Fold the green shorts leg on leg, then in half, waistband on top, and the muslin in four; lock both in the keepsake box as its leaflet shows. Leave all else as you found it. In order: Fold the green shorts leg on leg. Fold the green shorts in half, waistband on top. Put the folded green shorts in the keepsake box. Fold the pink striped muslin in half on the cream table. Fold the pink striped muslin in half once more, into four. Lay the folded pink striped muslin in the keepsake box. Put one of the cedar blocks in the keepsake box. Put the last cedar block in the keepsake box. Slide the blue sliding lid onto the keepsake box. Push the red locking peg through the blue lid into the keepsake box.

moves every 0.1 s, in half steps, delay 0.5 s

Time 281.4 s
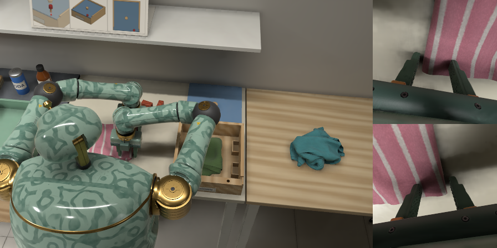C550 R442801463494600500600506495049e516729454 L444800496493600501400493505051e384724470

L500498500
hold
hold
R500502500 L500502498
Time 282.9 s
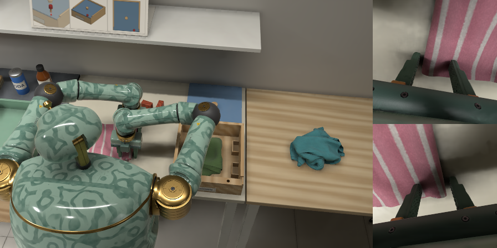C550 R442803463494600500600506495049e516730454 L444802496493600501400493505051e385725470

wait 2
R498504500500500500497 L498502500500500500495
R496504501500500500493 L496504501500500500491
R494504501 L494504501
R494504501502500500495 L492502501502500500494
R494504501 L490502501
R494504499500500500495 L490502499500500502496
L492502499
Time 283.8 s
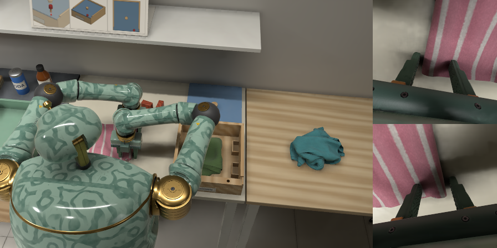C550 R442803463494600500600506494047e516730454 L444802496494600501400494505050e384725470

R496504501500500500496 L494502499500500502496
R494504501 L492502499
R494504499500500500496 L492502501500502502495e500494498
R494504499 L492502501
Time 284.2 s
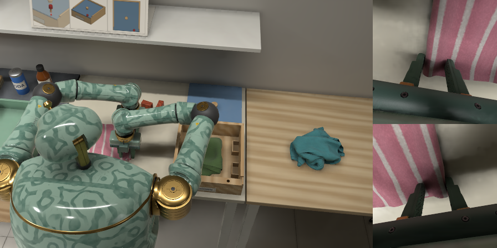C550 R441803463494600501600506495037e515730455 L444802496495600501400495505036e383725470

R496504499500500500496 L492502501500500500495
R496504499 L494502499500500502500
R496504501500500500495 L494500499500500502496
R496504501500500502500 L496502499501500504500
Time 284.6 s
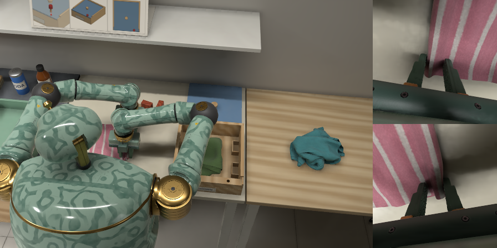C550 R440803463494600501600506495028e514731455 L443802496494600501400494505030e382725471

R496504499501500504495 L494502501501500504495
R496504499501500504500 L494500501501500506500
R494504499501500504493 L494500501501500506493
R494504499501500504493 L494502501501500504493
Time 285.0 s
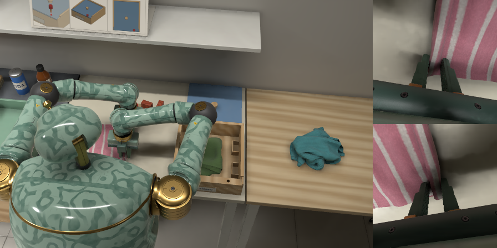C550 R439803463493600501600507495021e513731455 L441803496494600501400494505021e382724470

R494504499500500502493 L496502501
R496504499500500500493
R498504498500500500494
hold
